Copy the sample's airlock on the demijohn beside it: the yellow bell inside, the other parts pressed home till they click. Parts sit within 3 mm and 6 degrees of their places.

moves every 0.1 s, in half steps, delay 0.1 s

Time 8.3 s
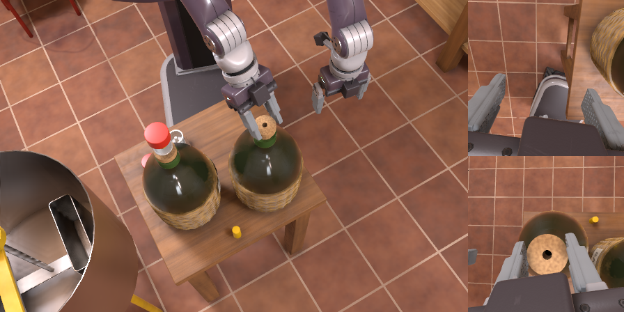C565 R501723370532587461423500436047e444638439 L542747399500600501406500467094e523640445

R498506502
R498504502
R498502502
hold
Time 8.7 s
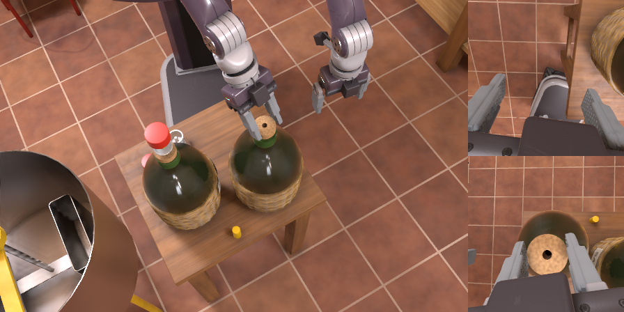C565 R501724370531587461423500436047e444639439 L541747399500600501406500467094e523640445

hold
R498508502
R498516502
R498520500
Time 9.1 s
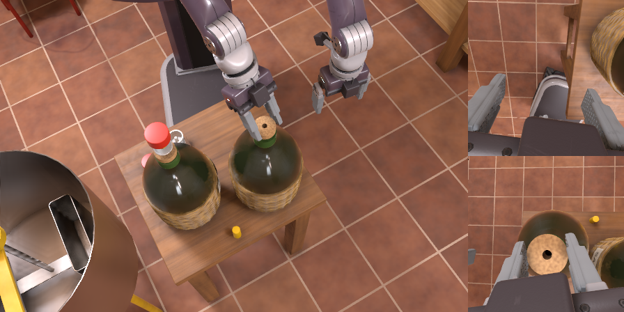C565 R501726370531587461423500436047e445640438 L541747399500600501406500467094e523640445

R498516500
R498518500
R498526498
R498530498
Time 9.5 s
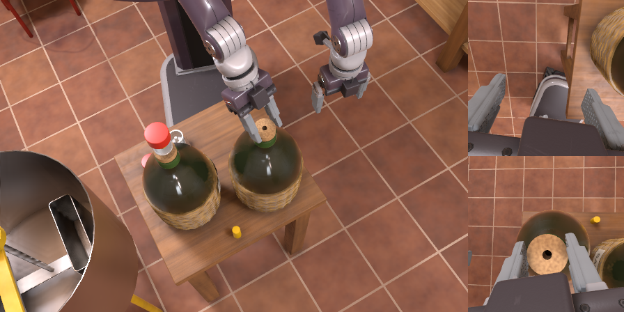C565 R501727370532586461423500436047e445641438 L541747400500600501406500466094e523640444

R498530500502502500500
hold
hold
hold
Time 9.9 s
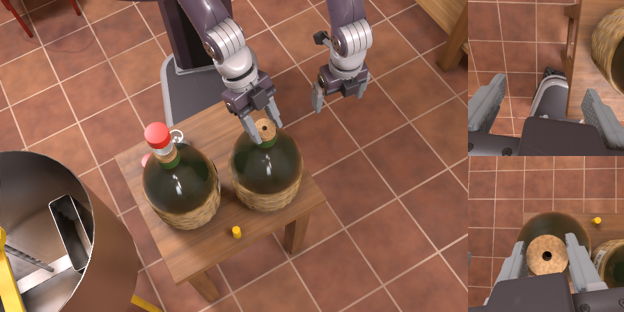C565 R501728370533586460423500437047e445641438 L541747400500600501406500467094e523640444

R498516500
R498506502502500502510
R498504502502500502509 L500498500
R498502502
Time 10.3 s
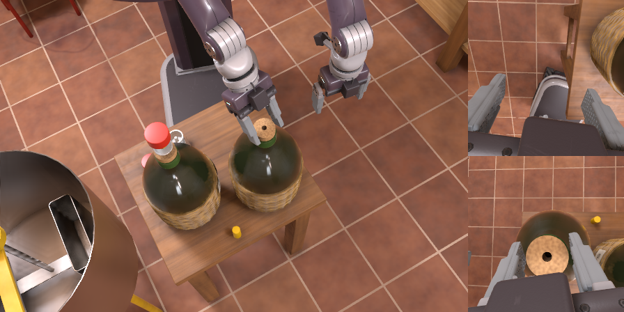C565 R501729369532586461423500437056e445641438 L542747399500600501406500467094e523640444

hold
R497492506
R498482502
R500472500
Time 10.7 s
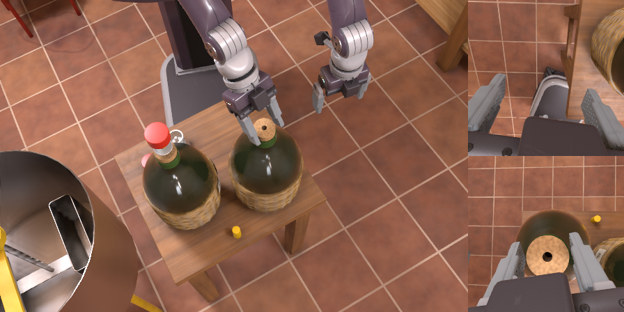C565 R501727370532586461423500437056e445640438 L542747400500600501406500467094e523640445

R500470498
R500476498
hold
hold
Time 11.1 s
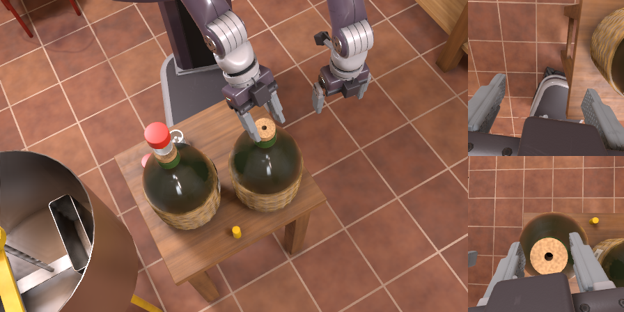C565 R501722369532587461423500437056e444638439 L542747400500600501406500467094e523640445

R498498502
R498498502500500500460
hold
hold
hold
